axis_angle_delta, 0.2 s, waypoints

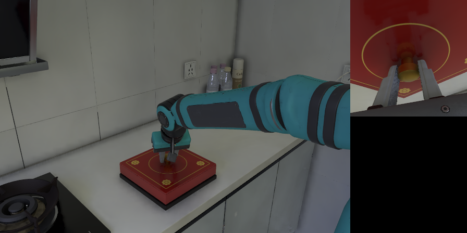R 607 72 80, 45 -7 -89, 14 99 0, 29. Camera -181 382 587, 85 -36 -39, -39 -92 0

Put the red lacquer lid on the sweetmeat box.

position: -0.1 0.0 -0.5; rotation: 0.93 -0.13 -0.35 0.1; gripper: 0.0
